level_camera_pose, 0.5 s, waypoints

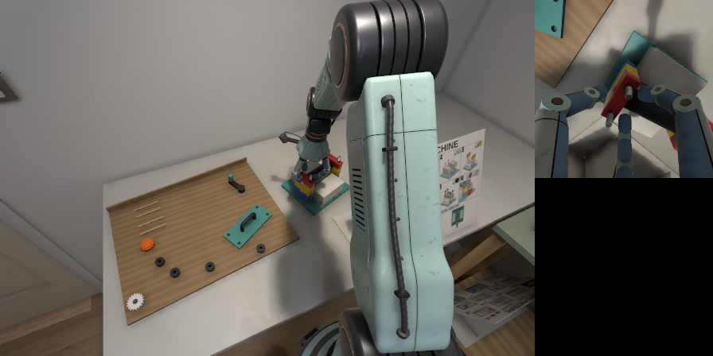R 125 607 564, -5 100 -2, 76 5 64, 41, tips 0 -31 147, 23 15 146, -23 15 146. Base. Head -39 48. Camera 721, 0 74 67, 100 0 0
R531652391495600498576505564041t500500500i500500500m500500500 B500500500 E500500

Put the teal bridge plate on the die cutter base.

R531651391495600498576505564042t500502500i502500501m498501500 E501500
